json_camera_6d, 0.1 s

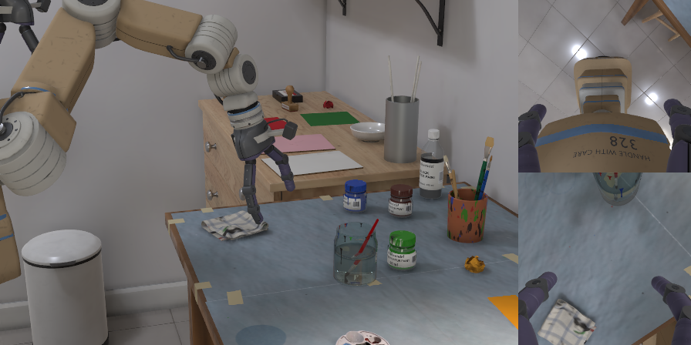R 26 48 1401, 30 90 32, -48 43 -77, 106, tips 0 -61 146, 0 61 147. L -431 -169 1407, 1 95 31, 86 15 -48, 126, tips 0 75 146, 0 -74 147. Camera 1359, -1 -95 -31
{"right": {"position": [0.026, 0.048, 1.401], "rotation": [0.826, -0.080, -0.558, -0.477, 0.431, -0.767], "gripper": 0.106, "thumb": [0.000, -0.061, 0.146], "index": [0.000, 0.061, 0.147]}, "left": {"position": [-0.431, -0.169, 1.407], "rotation": [0.504, -0.272, 0.820, 0.864, 0.148, -0.482], "gripper": 0.126, "thumb": [0.000, 0.075, 0.146], "index": [0.000, -0.074, 0.147]}}

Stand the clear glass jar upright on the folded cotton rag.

{"right": {"position": [0.045, 0.050, 1.381], "rotation": [0.866, -0.200, -0.458, -0.341, 0.434, -0.834], "gripper": 0.106, "thumb": [0.000, -0.062, 0.146], "index": [0.000, 0.061, 0.147]}, "left": {"position": [-0.431, -0.169, 1.407], "rotation": [0.504, -0.272, 0.820, 0.864, 0.147, -0.482], "gripper": 0.126, "thumb": [0.000, 0.075, 0.146], "index": [0.000, -0.074, 0.147]}}
